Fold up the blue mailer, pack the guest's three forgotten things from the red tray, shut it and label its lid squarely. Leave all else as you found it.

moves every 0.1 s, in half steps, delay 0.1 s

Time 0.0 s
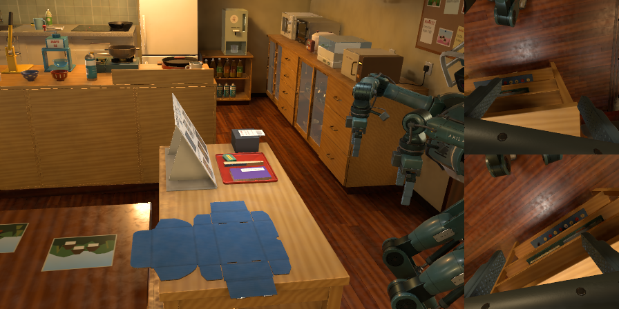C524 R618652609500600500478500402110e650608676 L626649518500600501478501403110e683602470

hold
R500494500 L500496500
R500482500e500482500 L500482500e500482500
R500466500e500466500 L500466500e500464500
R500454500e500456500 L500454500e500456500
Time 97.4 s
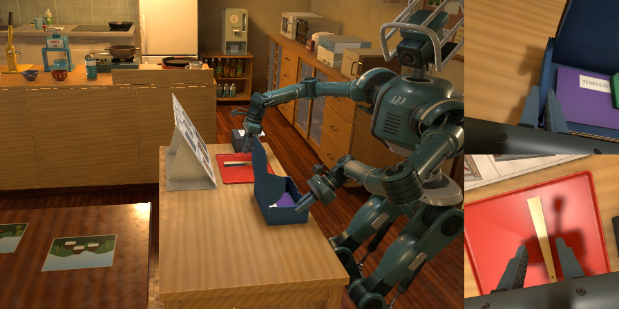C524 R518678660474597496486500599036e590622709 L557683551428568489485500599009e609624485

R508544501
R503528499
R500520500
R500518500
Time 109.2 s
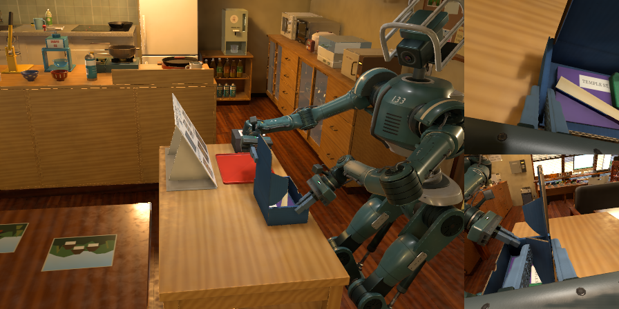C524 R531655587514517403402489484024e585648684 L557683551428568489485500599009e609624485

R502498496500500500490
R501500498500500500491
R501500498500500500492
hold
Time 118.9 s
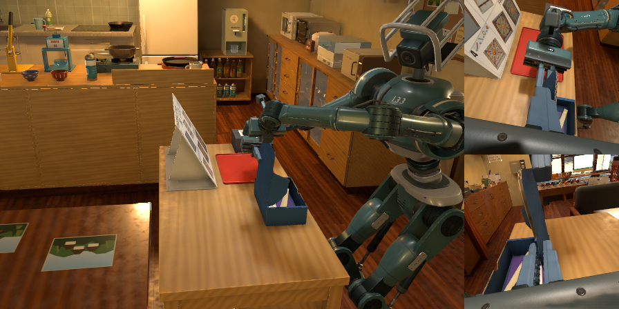C524 R531655586514517402402489484007e585649684 L529635584493567574600500509000e596587502

Le504460521
L502500501e504464521
L514500504500502500500e506474511
R498500499 L528502506500506500500
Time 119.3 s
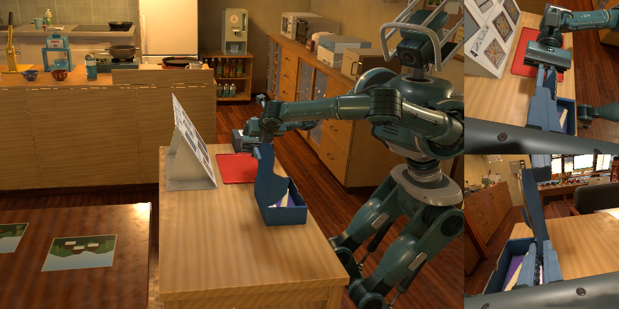C524 R531655586514517402402489484007e585649684 L529635584493567574600500509000e597579507

R503500499499500506500 L541506507502500501500
R507502499499500513500 L547510508504488500500
R513506501496502518500 L559518511505476498500
R514508502497502523500 L566528514507468499500
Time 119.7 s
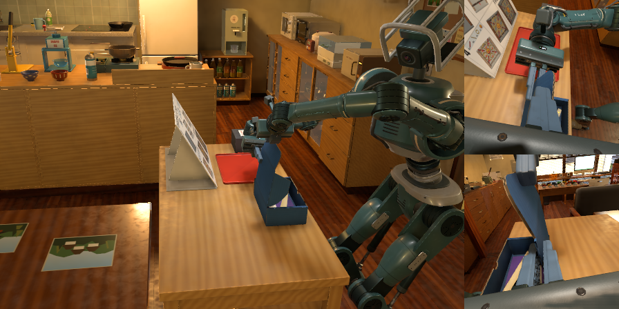C524 R533655586514517403403484483007e585649684 L536636585491566575599501512000e601575503

R516510503497502527500e517506521 L568544515511464500500
R518512504495502531500 L566556514511462500500
R521514503496504533500 L559566511511458500500
R521518503495504537500 L551568509510458502500
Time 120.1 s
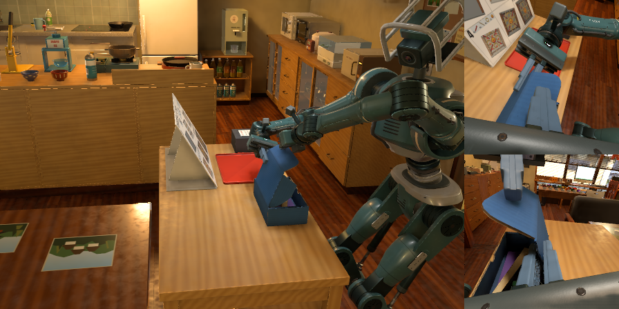C524 R537657587511517402408464483007e589651688 L549644586469560573592501538000e608572495

R523520502494502539500 L539574506509458504500e471548502
R524524504495502541500 L525580502507456503500e457570507
R523524503495502537500 L512576499507458503500e453580517
R516520503495502531500 L502568496505462504500e456580524
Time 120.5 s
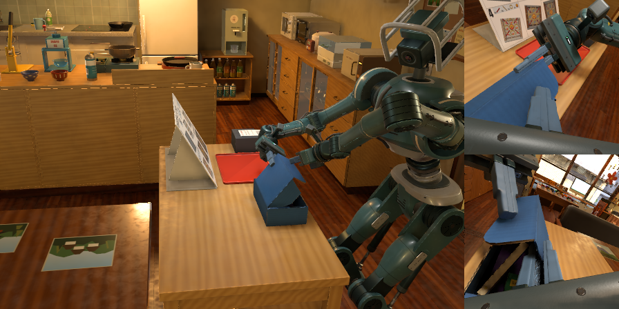C524 R543661588505515401424437486007e596656692 L558658588444553564575501566000e603582495

R513518501495500526500 L497556497505466504500
R513518501495500526500 L496546498505470504500e471574520
R514518502497500523500 L496536498503478503500e482562512
R513516501497500521500 L495532496502486501500e493556506
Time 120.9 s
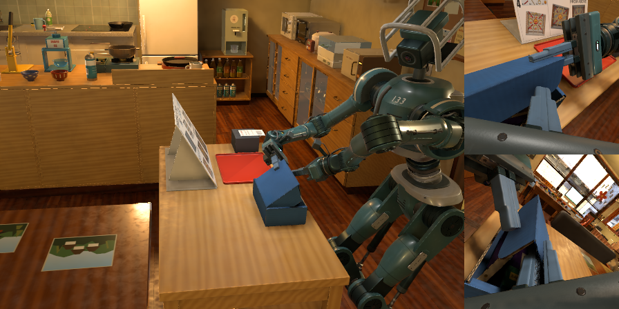C524 R546665588501512401441420489007e602661692 L559669588428548550557500582000e596597499

R511516500496498518500 L497524497500492500500e498540499
R510514502497498516500 L499518497e502534495
R510514502498498514500 L499514497e503526493
R510516502498498514500e506510501 L503508497e507522490
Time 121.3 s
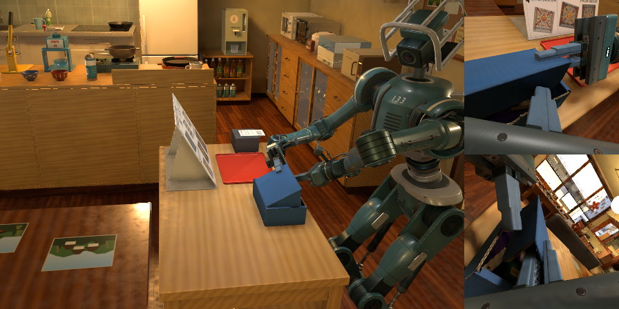C524 R548668588499510401455411492007e606663692 L559673588424547546552500585000e595607499

R510514502499498513500e512506497 L518492493499506497500e519508471
R508512501500498509500 L532470486499516497500e533482451
R508512501499498506500 L521448472496532494500e559442430
R504510500500498504500 L497438462491544490500e575404430
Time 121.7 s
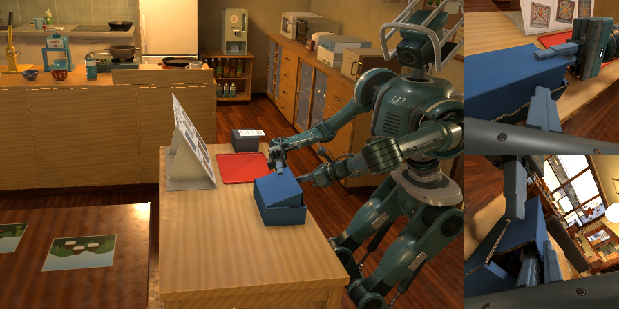C524 R549670588498509400465407493007e608665691 L564672586428549550557500582000e599607493

R503508499501500503500 L458456457491548490500
R503508499501500503500 L427488457494546493500
L445510467497530497500
L484518486
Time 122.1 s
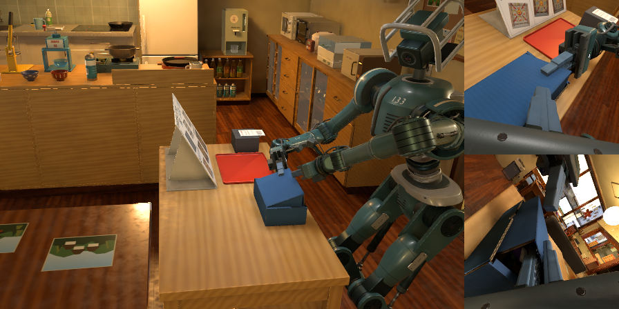C524 R550671588497508400468405494007e609667691 L556664577451556566581500559000e610591484

L504514500
R500504500
hold
hold
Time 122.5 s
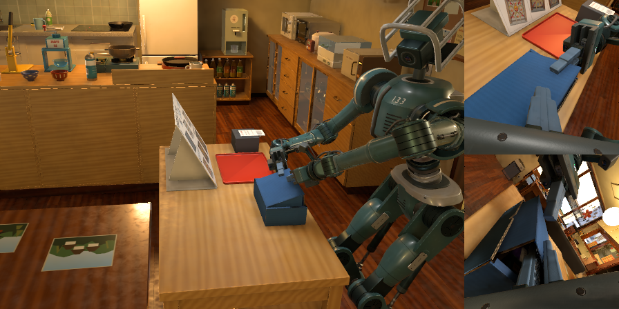C524 R550671588497508400469405494007e609667691 L554667575455557569583500555000e610593483

R500502500501498498517
hold
R500500500
R499498506
R495500541
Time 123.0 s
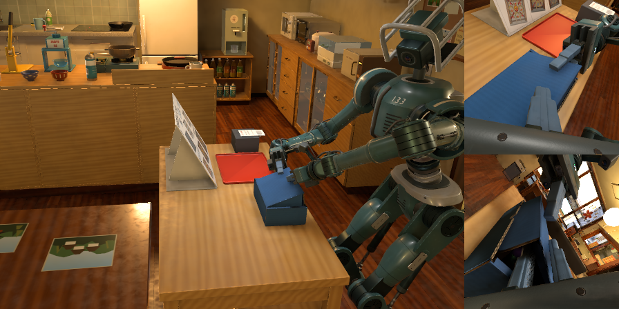C524 R549671588498508400468405493024e609667691 L554667576455557569583500555000e610593483

R489500580
R487500599
R488496591
R491496555
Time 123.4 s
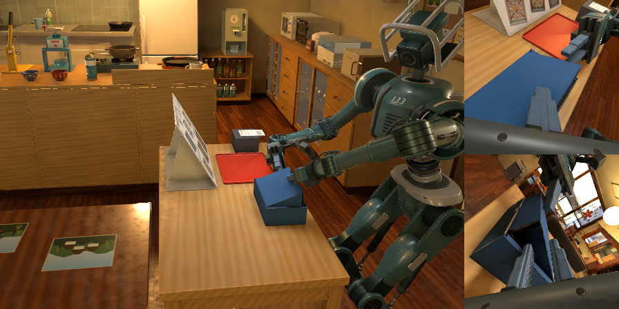C524 R548671603498508400468406493024e612664698 L554667576455557569583500555000e610593483

hold
R500500500
hold
hold
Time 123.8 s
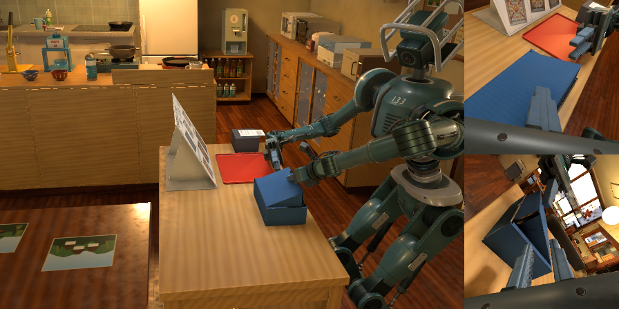C524 R547670610498508400468406493024e614662701 L554667576455557569583500555000e610593483

hold
R496486529509514475500 L502508501
R493474560516526450500 L506518501
R493468576517530442500 L506522501498500499500
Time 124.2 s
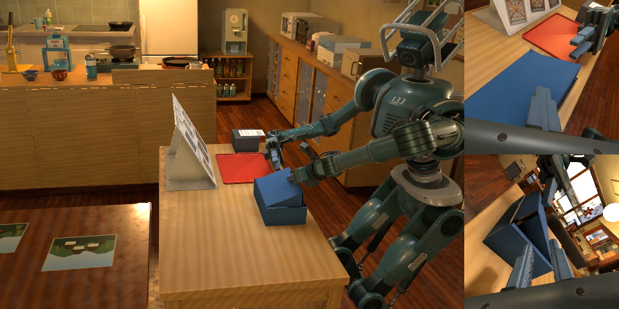C524 R547669612495511401461408492024e615660704 L555667576455557569583500555000e610593483

R493470576515530441500 L506524501
R496472579512532442500 L506524501
R500476585507534444500e531396559 L504522500
R501482586500532456500e535400548 L504520500
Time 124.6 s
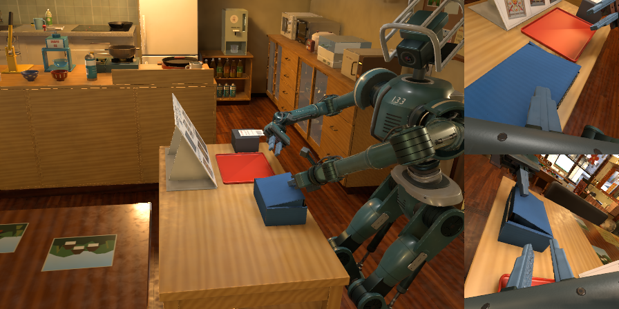C524 R545663629481528406424435496024e620641720 L556672576455557568583500555000e610597483

R500490583497530468500 L503516499
R502494580494528473500 L501514498
R502494569494524478500 L500510500
R502496555495520482500e488380503 L500506500e499504502
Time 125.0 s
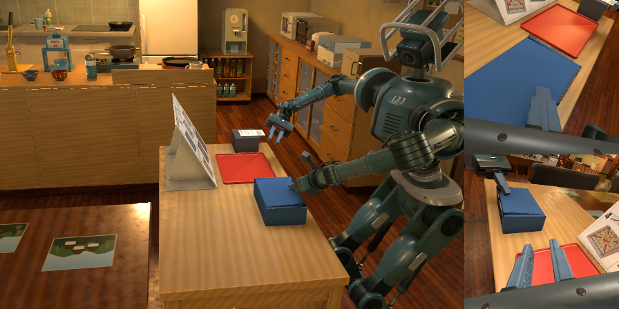C524 R546660647468533411411459517024e627618729 L557675576455557568584500555000e610600482

R499498552494520484500e485402494 L500506500
R497496556494520484500 L500506500
R502496555494520484500 L500506500
R504496576492528479500 L500508500
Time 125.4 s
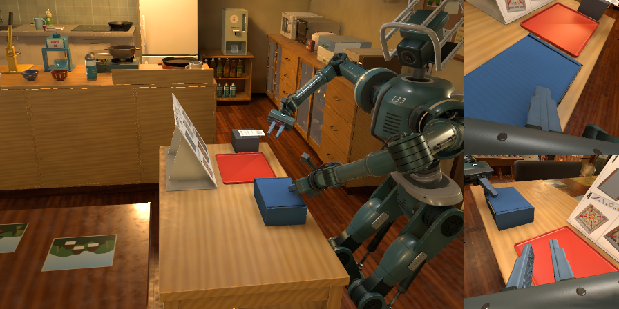C524 R546659659459535415410472532024e625597728 L557676576455557568583500555000e609601482

R503496611490540469500 L500510500
R504496635487548461500 L500508500
R505496642486550459500e512434479 L500508500
R508496641486550459500e502444477
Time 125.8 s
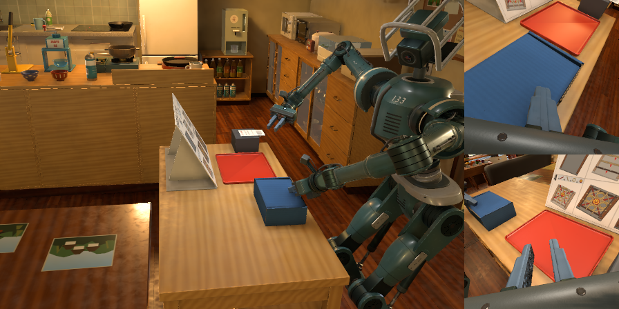C524 R547658682445539426418494558024e630583726 L557678576455557569584500555000e609603482

R508496639487548461500e496454479
R505498603491536472500
R500502544495516487500
R499504506
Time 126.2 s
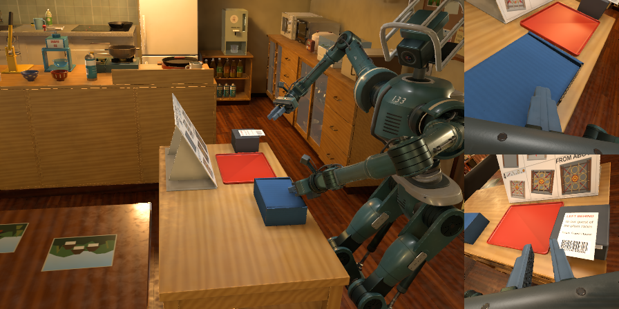C524 R549657710434549442444520580024e629573722 L557678576455557569584500555000e609603482

hold
R499500497
hold
R498504499495504498500 L501504498
R501516503469524491500 L502486496
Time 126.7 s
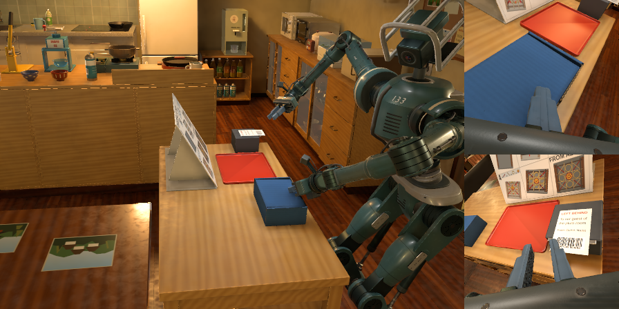C524 R549658711434549443445521581024e629573722 L557678576455557569584500555000e610603482

R501526507445542486500 L500468496
R502532510434550486500 L496460489496504498500
R501534512432550485500 L494466480493506495500
R500532509432550485500e500546515 L490476469488508493500
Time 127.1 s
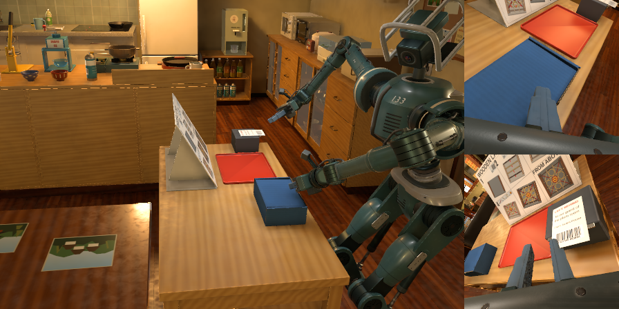C524 R549662712423536447470553579024e631581725 L557672574456558568584500554000e610596482

R499532508431550487500e497542512 L488484462485510494500
R493532506431548489500 L488484462485512494500
R486528502432548490500 L488484462486512492500e506454516
R482528501432548492500 L487484459486512492500e510470507
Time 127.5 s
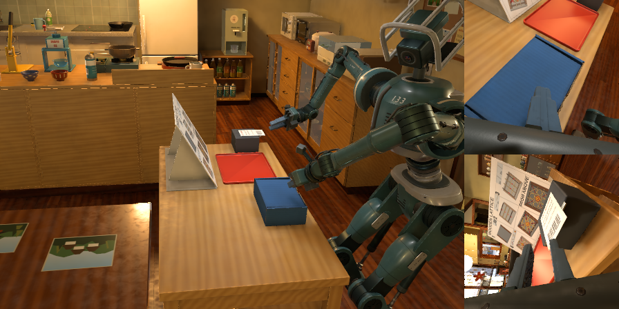C524 R549669714409520464501589546024e631591728 L554668566464567565588501548000e611582486

R482526496438544492500 L488486458484512491500e510478502
R474516495462526496500 L488486458484510491500e507482503
R467508496487508499500 L488486462486510492500e505484504
R463504495 L494492478491506496500e503492503
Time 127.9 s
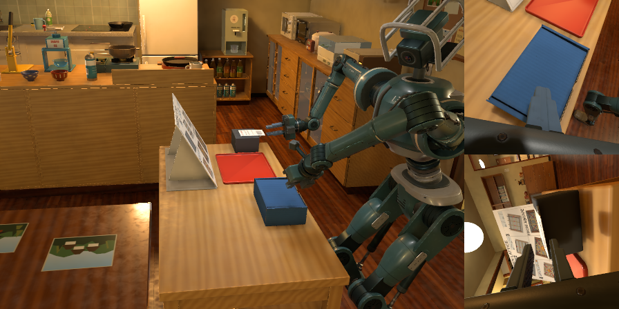C524 R544674713402514485513599502024e631600730 L551665557474576559591500540000e613577487

R467502496 L499498493e502496501
R481502498
hold
hold
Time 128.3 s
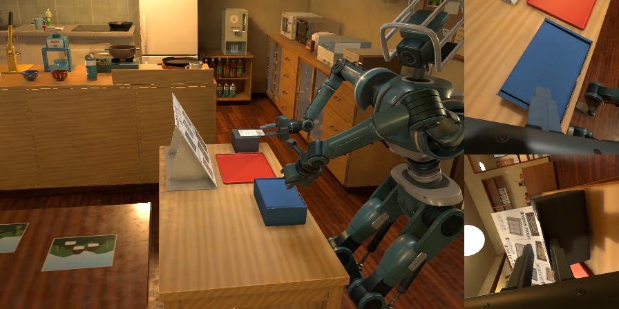C524 R538675713402514485513599502024e630604730 L551664554477579557592500538000e614576487

hold
hold
R500500500500500500476
hold
hold
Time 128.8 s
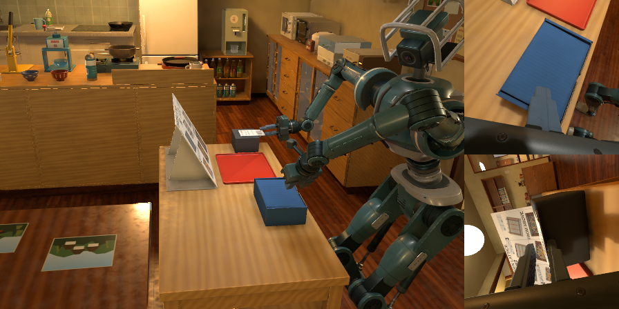C524 R538675713402514485514599502014e630604730 L551664554476579557592500538000e614576487

hold
hold
hold
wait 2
R504486500
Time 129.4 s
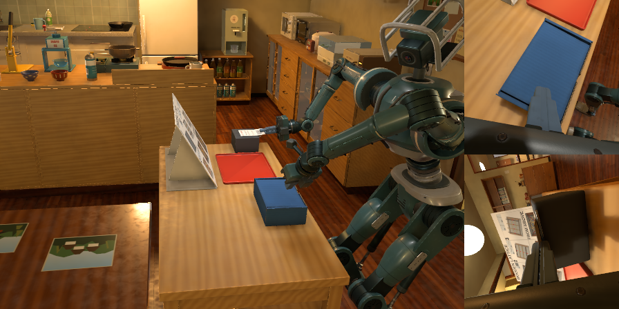C524 R538675713402514485513599502000e630604730 L551664554476579557592500538000e614576487

R509468500
R519442502
R519422495500496500500
R503434449501470498500
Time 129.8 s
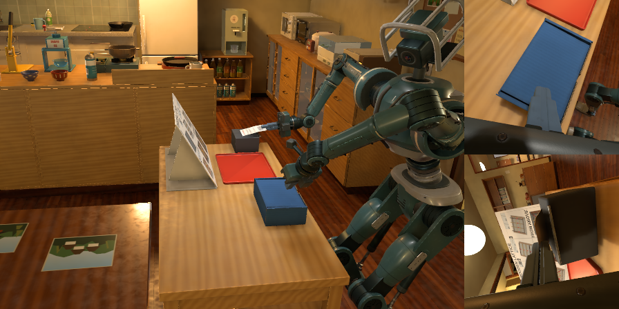C524 R540668713402514485514599502000e631596729 L551664554476579557592500538000e614576487

R483458396502442496500
R476474371502430496500
R481480369502430496500
R490488375502436496500
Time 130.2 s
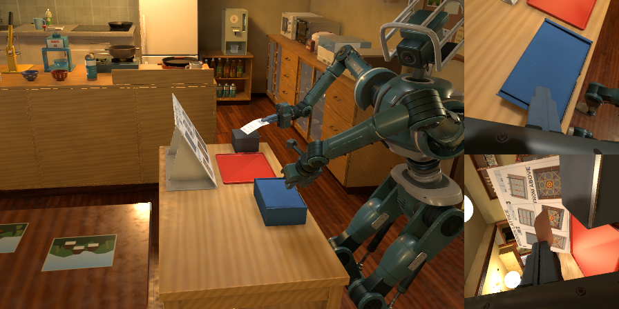C524 R538657694414516452514599508000e632590728 L551664554476579557592500538000e614576487

R495496382502444496500
R500500397503452497500
R502502416503462499500
R501502428500468500500
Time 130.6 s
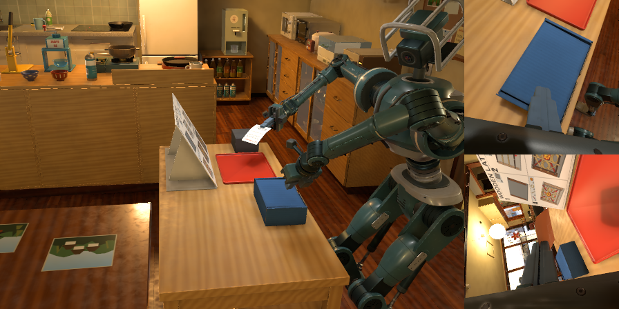C524 R536655669442518421511598515000e627601729 L551664554476579557592500538000e614576487

R502502431501470498500
R503502414503466499500
R505504389503458499500
R507506374503456497500
